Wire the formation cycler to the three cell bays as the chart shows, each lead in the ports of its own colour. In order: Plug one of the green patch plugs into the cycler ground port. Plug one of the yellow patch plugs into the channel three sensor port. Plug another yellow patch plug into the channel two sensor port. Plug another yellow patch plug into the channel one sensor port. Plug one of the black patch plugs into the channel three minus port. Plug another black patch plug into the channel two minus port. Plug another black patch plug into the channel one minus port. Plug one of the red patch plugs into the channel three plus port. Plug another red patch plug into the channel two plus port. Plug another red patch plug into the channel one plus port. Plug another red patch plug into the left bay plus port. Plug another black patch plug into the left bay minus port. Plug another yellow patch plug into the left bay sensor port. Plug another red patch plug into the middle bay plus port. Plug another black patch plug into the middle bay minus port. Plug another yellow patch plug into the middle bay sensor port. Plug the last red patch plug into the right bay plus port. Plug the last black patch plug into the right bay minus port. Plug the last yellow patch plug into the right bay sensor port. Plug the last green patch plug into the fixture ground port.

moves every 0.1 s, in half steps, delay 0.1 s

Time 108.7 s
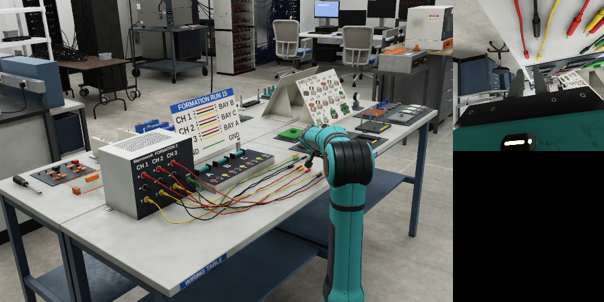C521 R603683696547567558422500563019

R503510497500502500500
hold
hold
hold
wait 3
R499496496
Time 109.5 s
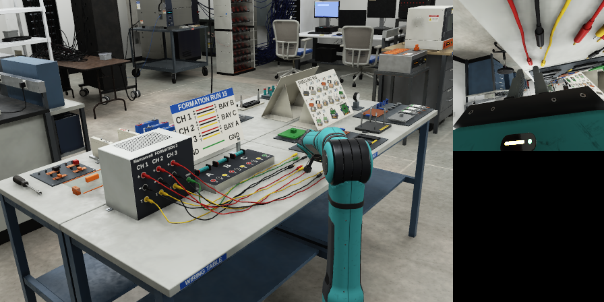C521 R604687697549567556425500566019

hold
hold
hold
R507500505
R513504515
R524512527
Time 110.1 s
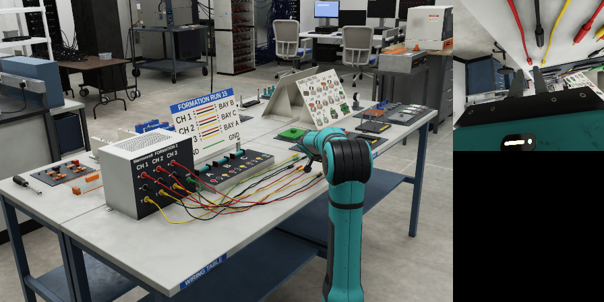C521 R604687696549567556425500566019

R530522535
R528532532
R520538523
R509530511
R504518502
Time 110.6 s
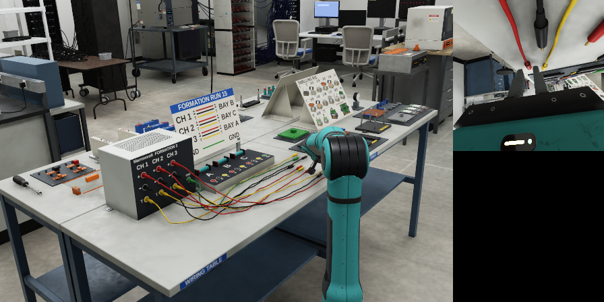C521 R610693704549567556425500566019

hold
R500500497500498500480
hold
R502500499500500500500
hold
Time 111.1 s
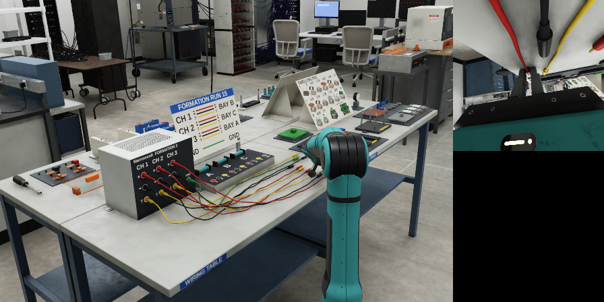C521 R610695704549567556424500565010

R503498497
R502490496
R499476496
R489444491
R474412483
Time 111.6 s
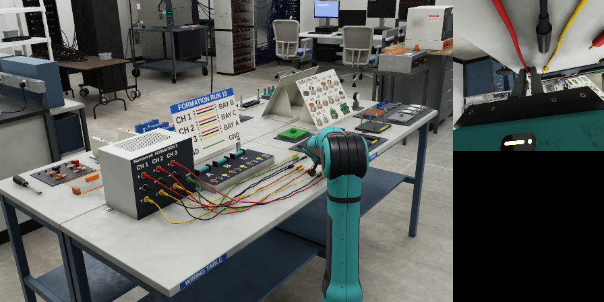C521 R610693704549567556425500566010

R449392465
R423390451
R398406438
R383426432
R372446429
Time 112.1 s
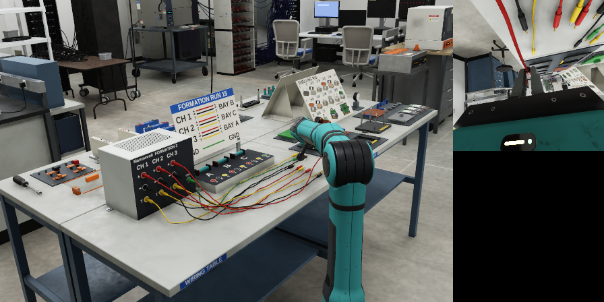C521 R594672695549567556425500566010

R366460428498500501500
R360470431495502507500
R357478433491502514500
R354482437481506524500
R353486440474508534500
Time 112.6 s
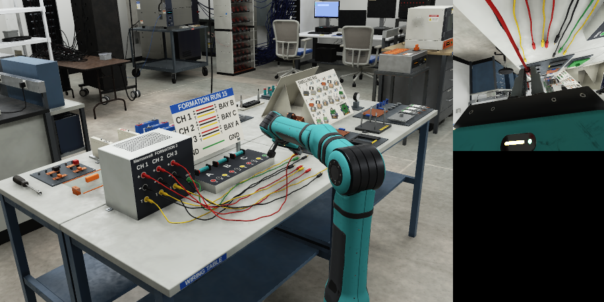C521 R563664680547570553425499567010

R354488446468510542500
R353490451464510547500
R355494457461512549500
R354498463459512553500
R356502472458512554500
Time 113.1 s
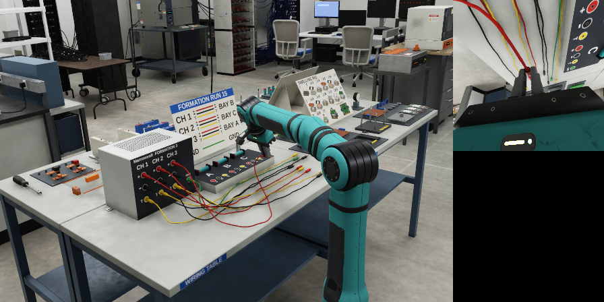C521 R533661669526591533432494573010

R361506478457514558500
R367510490455514559500
R374514497454514561500
R386516505455514561500
R399520515453516560500
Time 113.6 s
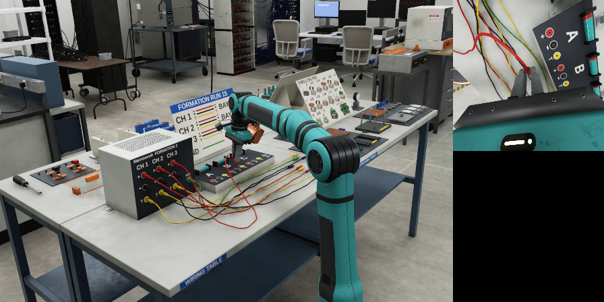C521 R499664665482598497444493583010

R414526522453516560500
R427534531456516557500
R441544531467512546500
R454550527479508530500
R471542517490504515500
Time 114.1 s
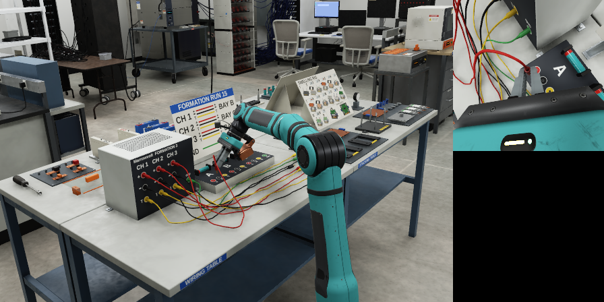C521 R482671671443578472455499589010

R487526507
R497512501
R501504498
hold
hold
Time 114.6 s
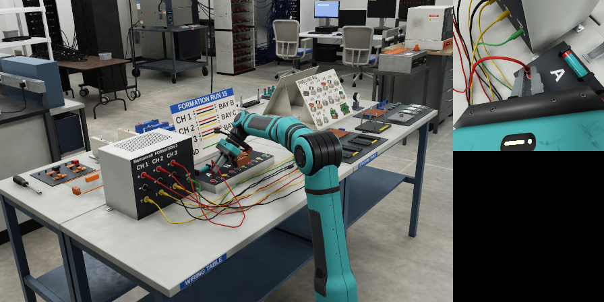C521 R479677672440574470456500590010

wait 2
R499500497
R499504497501500498500
R499508497
R502510496
R502510496
R502510496
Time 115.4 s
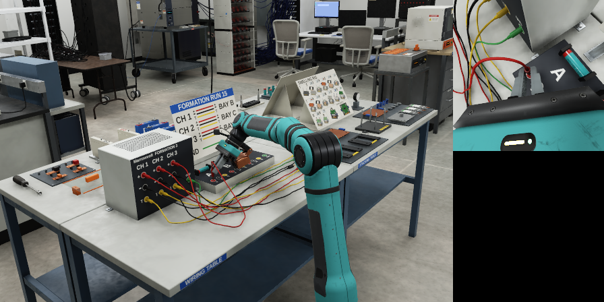C521 R479678672441575471456500590010

R499510497
R499514497
R500514496
R500514496
R500514496
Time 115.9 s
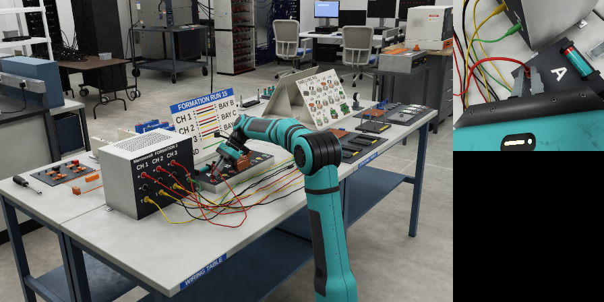C521 R479681673440575471456500590010

R500516496
R500516496
hold
R500506496
R500500496
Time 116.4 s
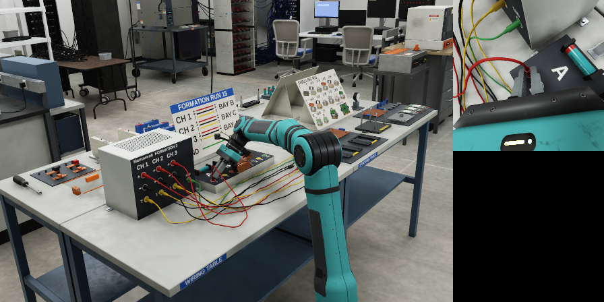C521 R479683673440574471456500590010

R500496496
R502492496
hold
hold
R502496496
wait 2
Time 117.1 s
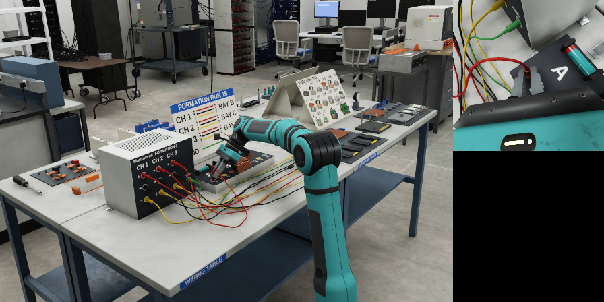C521 R479683672440575471456500590010

hold
R501496498500500500500
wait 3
R501496498500500500510
R501498498500500500509
hold
R504492497
R511482501
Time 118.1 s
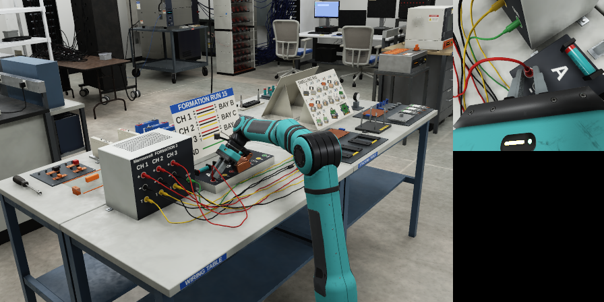C521 R479683673440575471456500590019

R531468513
R558456531
R588448552505498494500
R612446568512496484500
R623450576521494470500
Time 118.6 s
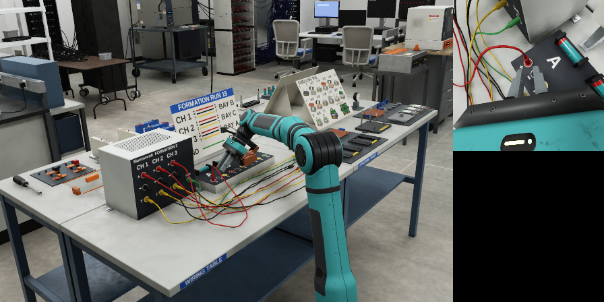C521 R488676678441575471456500590019

R626458578529492459500
R624468579536490451500
R625474580538488445500
R626478582540488444500
R629482585540488444500
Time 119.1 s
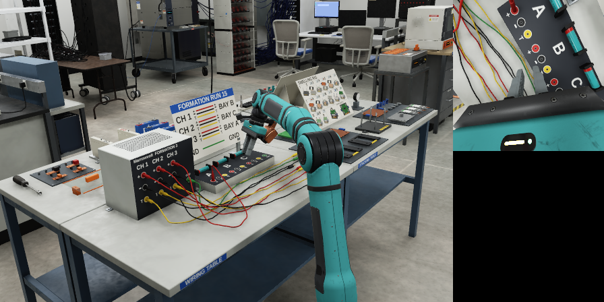C521 R513668694464592485450495587019

R629488585540488443500
R628496586540490443500
R624502584543490442500
R622508581542488442500
R616516578543488440500
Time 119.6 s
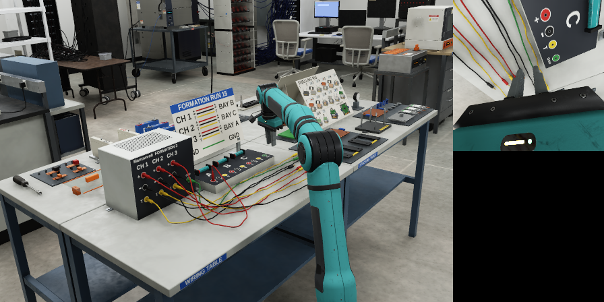C521 R545666716510598516440493579019

R612526575543488440500
R602542571542488441500
R595558565538488448500
R574572552528490461500
R552578536518494478500
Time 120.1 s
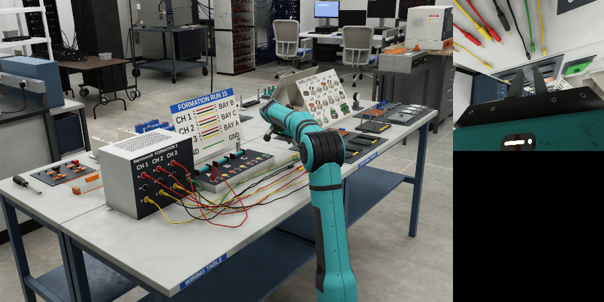C521 R568672731544578544432498573019

R530564518
R514542506
R504518499
hold
hold
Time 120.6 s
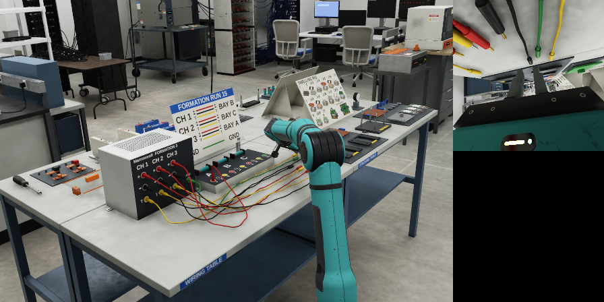C521 R577687738552567553429500570019

hold
R507500507
R515502516
R528512528500498500500
R534520534
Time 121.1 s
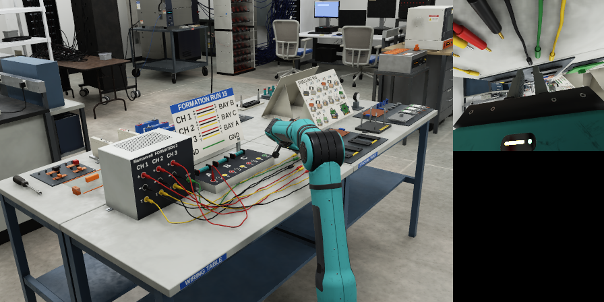C521 R578687739552567553429500570019

R534532531
R527538524
R514530512
R506518503
R501506499
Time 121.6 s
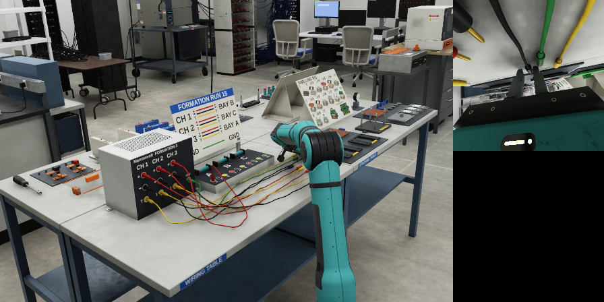C521 R584695746552567553428500570019

R501500496500500500480
hold
R500500497
hold
R499498499
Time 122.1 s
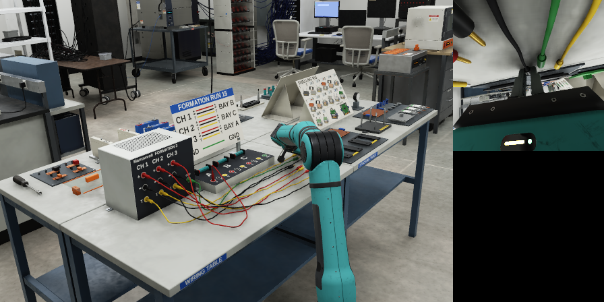C521 R585695746552567553428500570011

R500490497
R499476496
R493440487
R482408473
R461388446
R440388419
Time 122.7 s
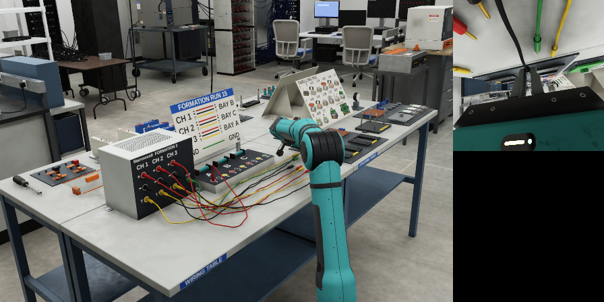C521 R582685743552567553428500570010

R420404397
R408424385
R401446381
R396460381497500503500
R389472379491502511500
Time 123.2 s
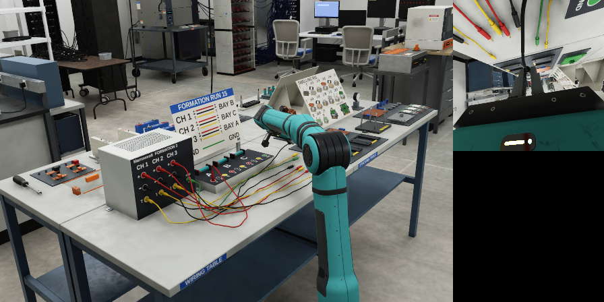C521 R566667723552567554428500570010

R383478382484504521500
R381484387474508534500
R379486392467510544500
R378492399462510553500
R376494404458512556500
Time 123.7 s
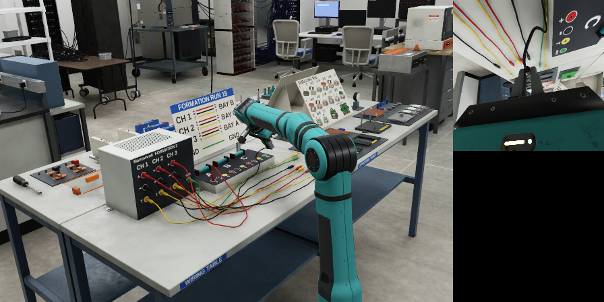C521 R537662694538584540432496573010

R376500417456512560500
R377504428453512563500
R382510442452512564500
R389514454451514566500
R397518472452514566500
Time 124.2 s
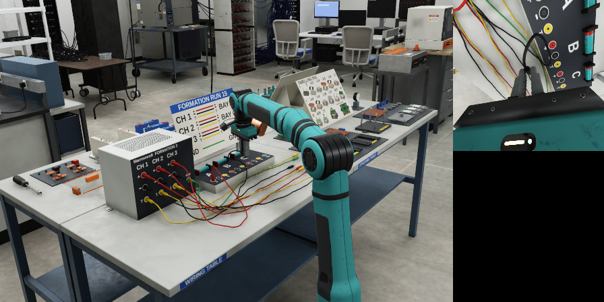C521 R512663678501600510441493580010

R406522484451514568500
R419526500452514567500
R432534513455514564500
R444544521465510549500
R455552521478508533500
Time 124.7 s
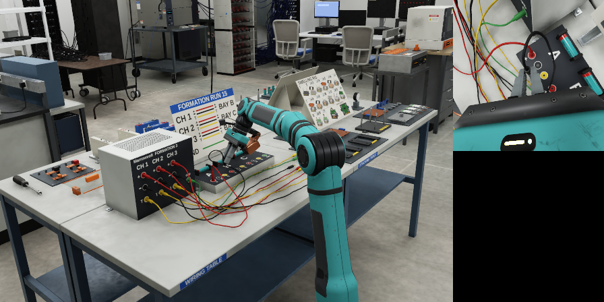C521 R490670676449582475454498589010

R472544515489504517500
R487528507
hold
R501504498
hold
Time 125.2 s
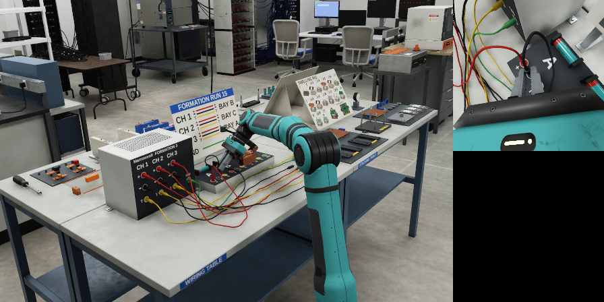C521 R485677679440574471456500590010

hold
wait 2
R499498497
R497502496
R497506496
R499510497
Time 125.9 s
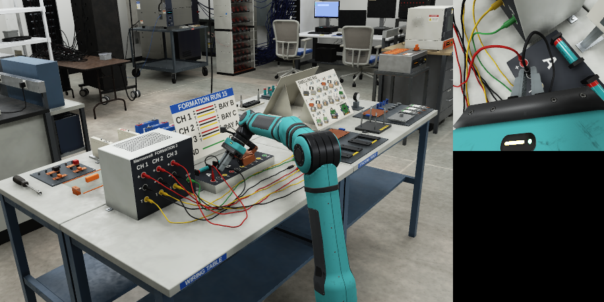C521 R485678679440574471456500590010

R501510498
R501510498501500498500
R501510498
R501510498
R500512496
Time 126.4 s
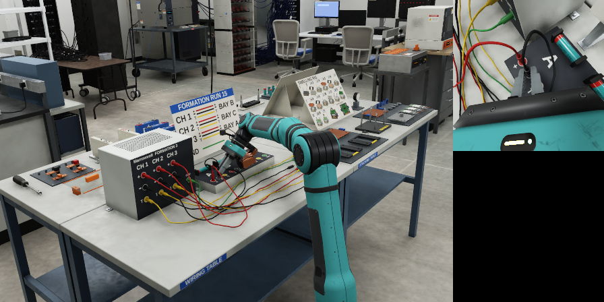C521 R485681679440575471456500590010

R500514496
R500514496
R500514496
R500516496
R499516497
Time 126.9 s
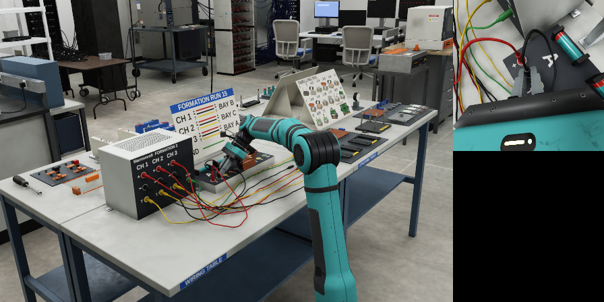C521 R485683679440574471456499590010

hold
R500504496
R500498496
R500494496
hold
R500492496
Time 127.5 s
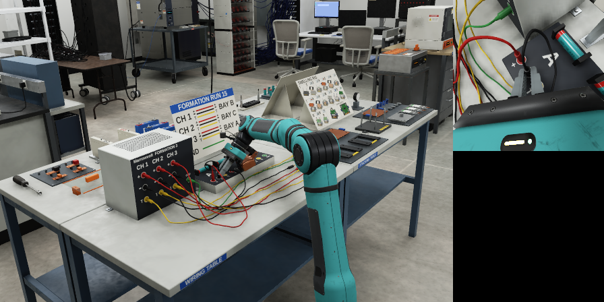C521 R485684679440575471456500590010

hold
hold
R502496496500500500500
hold
hold
hold
R501498498500500500500
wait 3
R501498498500500500510
R501498498500500500509
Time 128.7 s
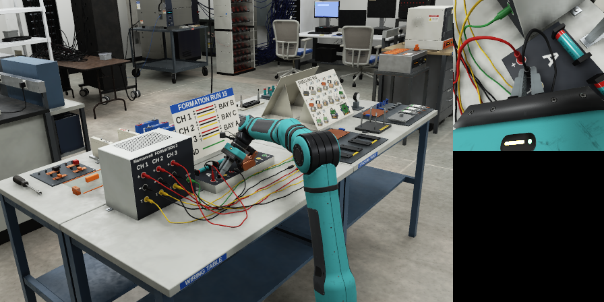C521 R484684679441575471456500590010

hold
R500496496
R500494496
R505488498
R516480503
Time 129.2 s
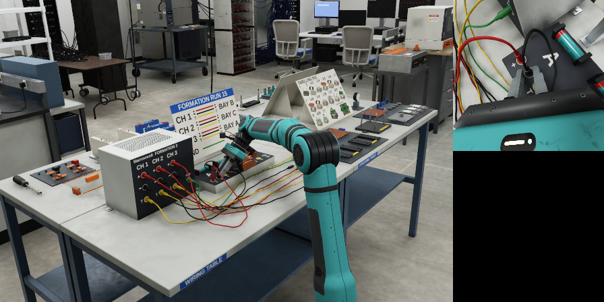C521 R484684679441575471456500590019

R545464513499500502500
R575450523500500500500
R610444534506498492500
R633446538514496480500
R645454540524492465500
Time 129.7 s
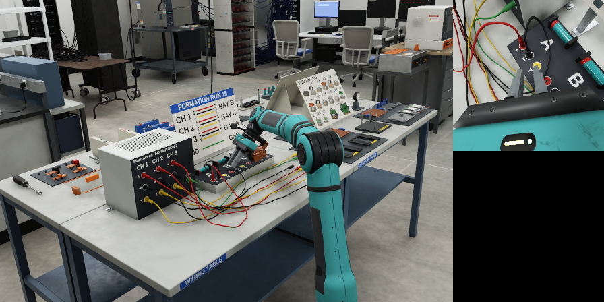C521 R500675684443577472456499590019

R649460538531490455500
R649468538536490449500
R650472538538490446500
R653478538539490444500
R654482538541490443500
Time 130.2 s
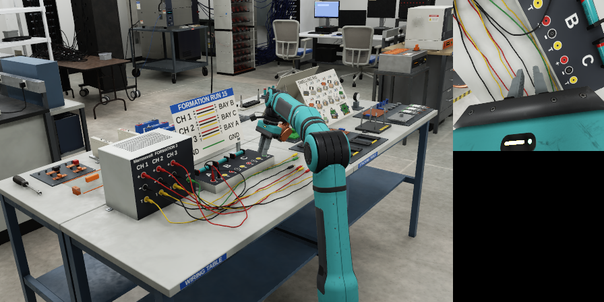C521 R530668693471595488449495586019

R656490537540490443500
R654494538540490442500
R652502536539490442500
R648510534540490440500
R642518531543488439500
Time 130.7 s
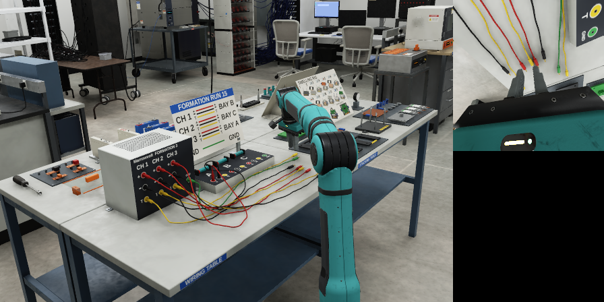C521 R565667702513598517440494580019

R636526530544488438500
R625542527540488442500
R614560524536490449500
R587572516525494466500
R558576510515496481500
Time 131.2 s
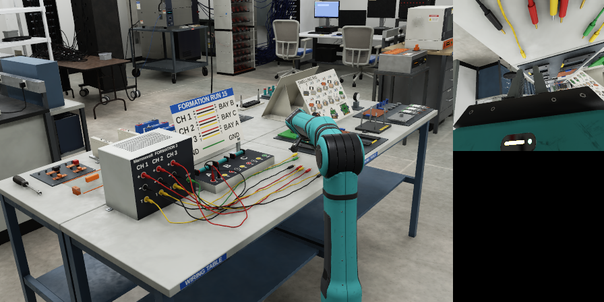C521 R595675709549574546432499574019

R528560505
R513538501
hold
R500502497
hold
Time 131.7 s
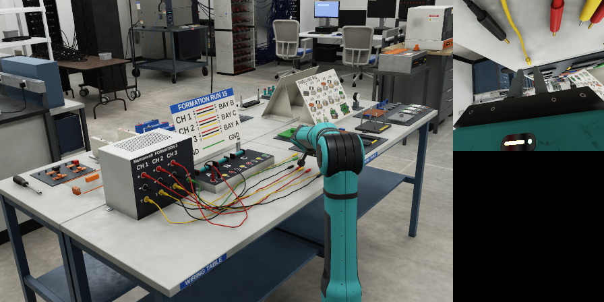C521 R603687711554567552431500572019

R500498497
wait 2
R506498503
R514502511
R526512522
R533520529
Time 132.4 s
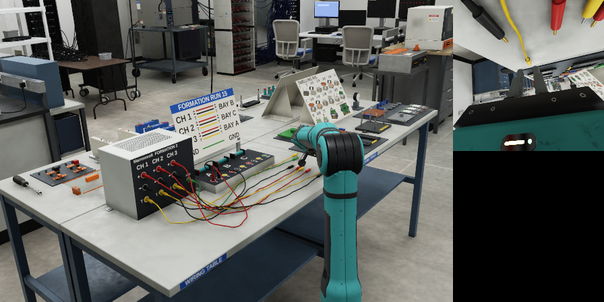C521 R604687712554567551431500572019

R532532528
R524536521
R513530510
R504520501
hold
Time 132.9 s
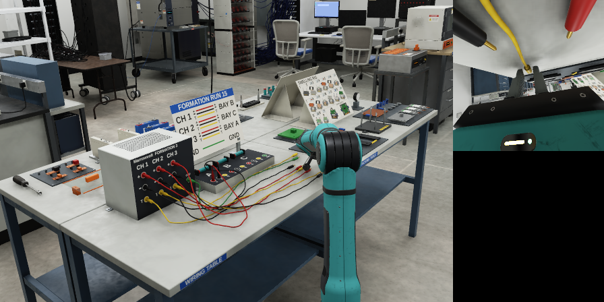C521 R609695717554567551431500572019

R501500496500500500480
hold
hold
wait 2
R500492497
R498478496
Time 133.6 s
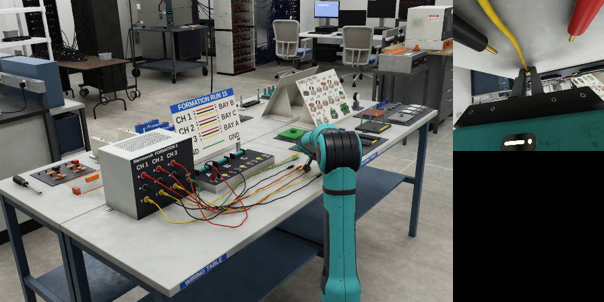C521 R610695717554567551431500572010

R491444492
R478410482
R453390466
R425388448
R398400433
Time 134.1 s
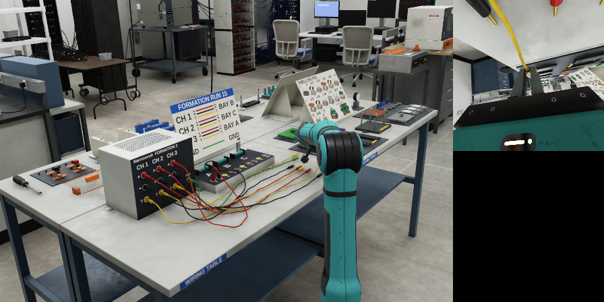C521 R606682715554567551431500572010

R381422425
R370444422499502501500
R364460422496502504500
R357472424490502513500
R354480428484504523500
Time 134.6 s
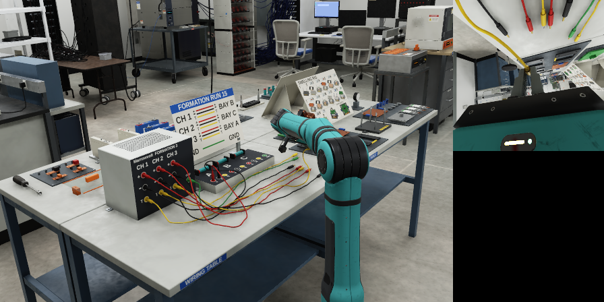C521 R579665699554567551431500573010

R352484432474506536500
R353486440468508547500
R354490446462510554500
R354494454460510558500
R355500461457510560500
